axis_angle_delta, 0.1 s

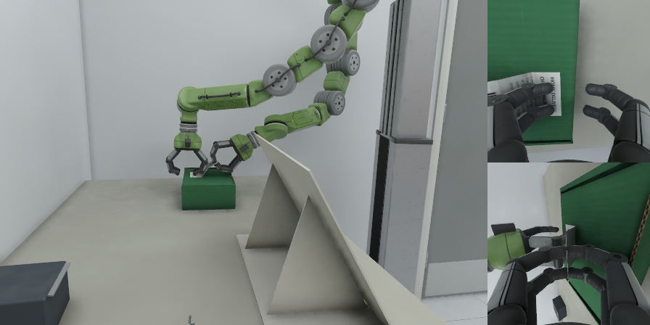R 526 128 118, 83 23 -50, -48 -13 -86, 0, tips 18 -8 130, 18 4 130, -18 5 130, -18 -7 130. L 613 149 78, 5 2 -100, 96 26 6, 43, tips 18 30 130, 18 -29 130, -18 -29 130, -18 30 131. Base. Camera 254 1304 364, 14 -97 -20, -99 -14 1

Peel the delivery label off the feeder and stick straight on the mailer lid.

right position: -0.1 0.0 0.1; rotation: -0.75 -0.15 0.64 0.1; gripper: 0.0; thumb: 0.0 -0.3 0.0; index: 0.0 0.1 0.0; middle: 0.0 0.3 0.0; ring: 0.0 -0.3 0.0
left position: -0.3 0.0 -0.7; rotation: 0.95 -0.25 0.20 0.2; gripper: 4.7; thumb: 0.0 -0.1 0.1; index: 0.0 -0.4 0.3; middle: 0.0 -0.5 0.4; ring: 0.0 0.0 0.0
base: 0.0 0.0 0.0
